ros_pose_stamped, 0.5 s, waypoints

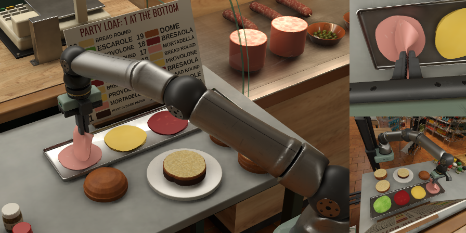R 339 -652 96, 0 -1 -100, -100 0 0, 4. Camera 820 605 1070, -43 -69 -58, -84 53 -1
pose: {position: {x: 0.3386, y: -0.6524, z: 0.0956}, orientation: {x: 0.705, y: -0.709, z: 0.003, w: 0.002}}
gripper: {position: 0.0039}

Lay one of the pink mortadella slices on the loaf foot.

pose: {position: {x: 0.2709, y: -0.5959, z: 0.1499}, orientation: {x: 0.706, y: -0.709, z: 0.000, w: 0.000}}
gripper: {position: 0.0054}
